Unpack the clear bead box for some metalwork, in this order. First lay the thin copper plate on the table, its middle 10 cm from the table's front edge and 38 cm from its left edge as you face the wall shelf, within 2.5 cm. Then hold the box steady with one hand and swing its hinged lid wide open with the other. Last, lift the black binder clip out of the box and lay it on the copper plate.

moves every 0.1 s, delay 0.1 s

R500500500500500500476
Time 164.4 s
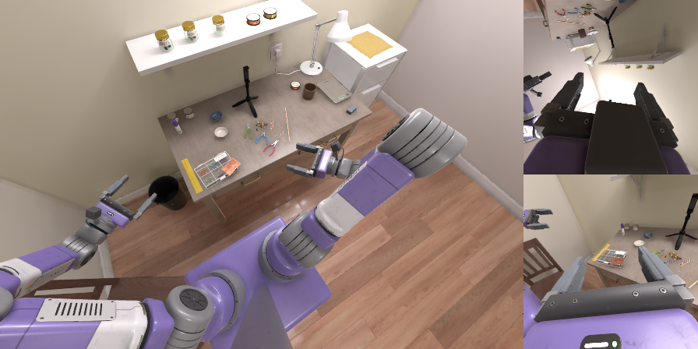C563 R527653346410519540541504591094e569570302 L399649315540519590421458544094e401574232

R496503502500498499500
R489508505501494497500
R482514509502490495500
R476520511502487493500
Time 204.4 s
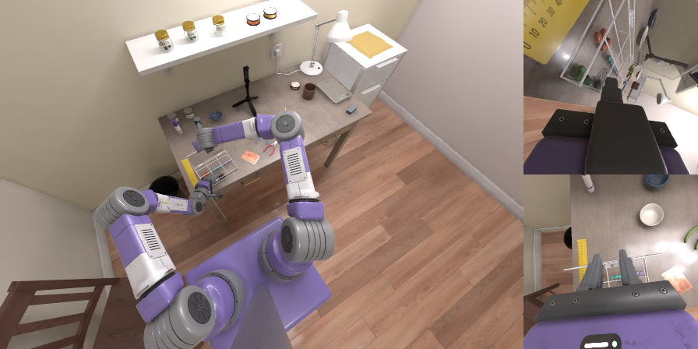C563 R429691388466582547581500558031e519621350 L439724361521546586511411545000e405628289

R479508530505500503500
R480512529505500504500
R481517527505500504500
R482520526505500503500
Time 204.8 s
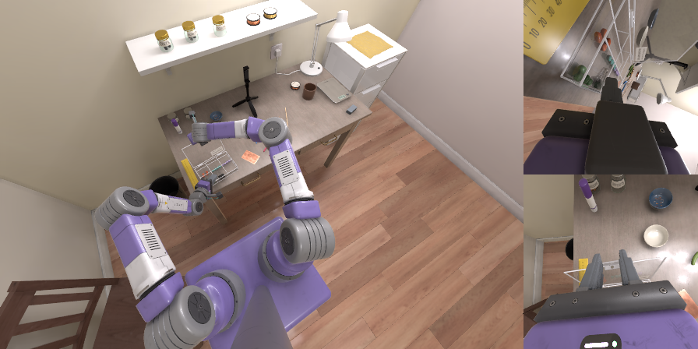C563 R420694401463577551581500559031e510628349 L439724361521546586511411545000e405628289

R483524523505500503500
R485527521506500504500
R488531518506500504500
R490532515505500504500
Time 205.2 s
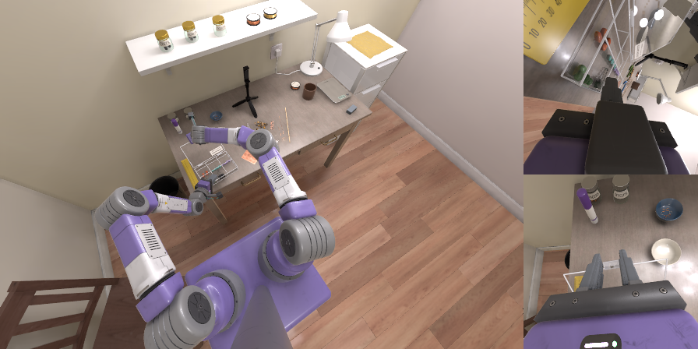C563 R412705411459571557581500559031e500639346 L439724361521546586511411545000e405628289

R493530510504500503500
R495525506504500502500
R498518503
R499512501501500501514
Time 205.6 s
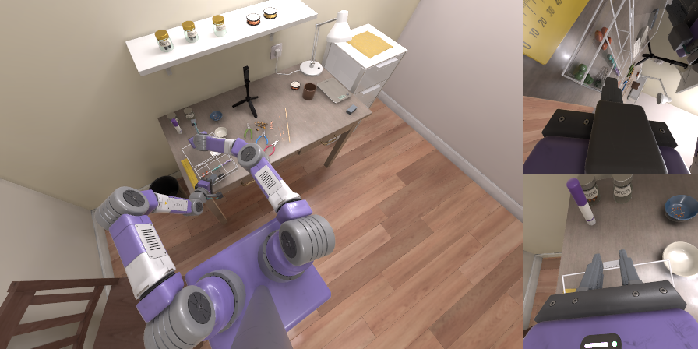C563 R409717416456566561581500559031e492651340 L439724361521546586511411545000e405628289

R500506501
hold
hold
R500500500
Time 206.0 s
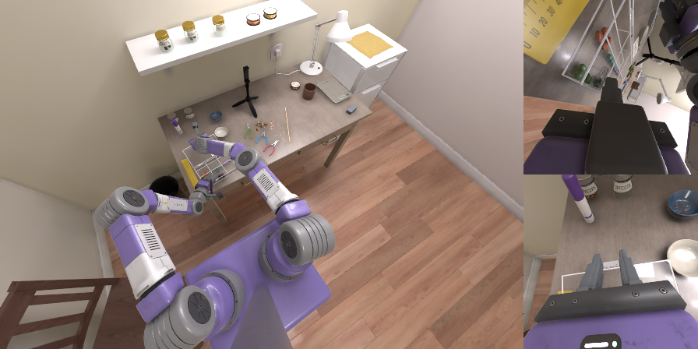C563 R408720416455565562581500559031e490654338 L439724361521546586511411545000e405628289

hold
hold
hold
R502490497 L498492495
R506480492500500500503 L497482489
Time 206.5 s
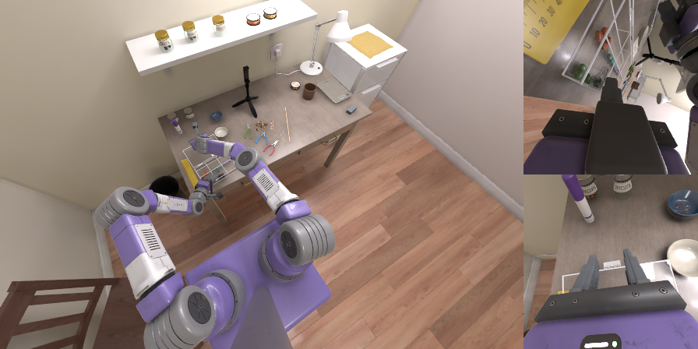C563 R408720416455565562581500559045e490654338 L439724361521546586511411545000e405628289

R515481481499500499500e535479521 L494475478
R523489469497500497500e541481519 L492474468500500500540
R527496461495500497500 L490474462500500500540
R529500458494500496500 L490474461500500500540
